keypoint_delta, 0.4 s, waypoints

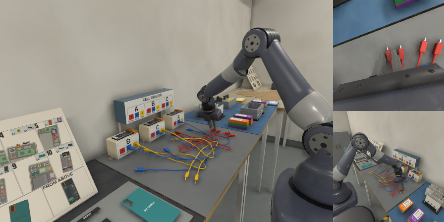R 249 382 971, 27 90 33, 77 0 -64, 17. Base. Camera 410, -1 28 96, 100 4 0

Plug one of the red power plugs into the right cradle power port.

R500514500500499500500500500
